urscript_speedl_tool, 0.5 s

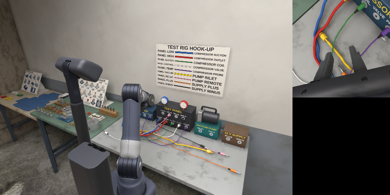R -90 686 1219, -25 87 42, 84 -2 55, 35. Base. Camera 1643, -1 41 91, 100 3 0

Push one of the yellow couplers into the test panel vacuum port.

speedl(in_tool([0.023, -0.074, 0.148, 0.34, 0.03, -0.59]), a=5)
rq_move(173)
set_base([0.000, 0.000, 0.000])
